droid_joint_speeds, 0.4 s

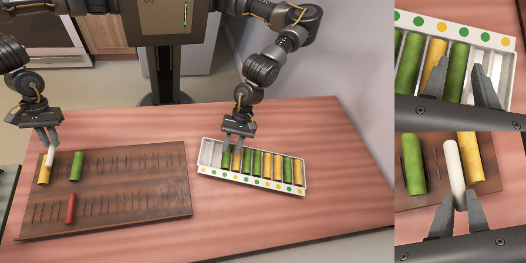R joints 112 67 -110 113 -67 -15 -43, 555 -451 73, 50 -3 -87, -6 -100 0, 18. L joints 106 27 -109 91 -51 -10 -49, 688 150 86, 53 -23 -82, -40 -92 0, 32. Torso joints 655. Base. Camera 932 -93 725, -46 19 -87, 21 97 10

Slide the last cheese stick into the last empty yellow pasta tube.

[0.02, 0.10, 0.01, 0.11, -0.04, -0.01, 0.01, 0.87, 0.00, -0.04, 0.02, 0.01, 0.03, 0.06, -0.11, 0.63, 0.000, 0.000, 0.000, 0.000]
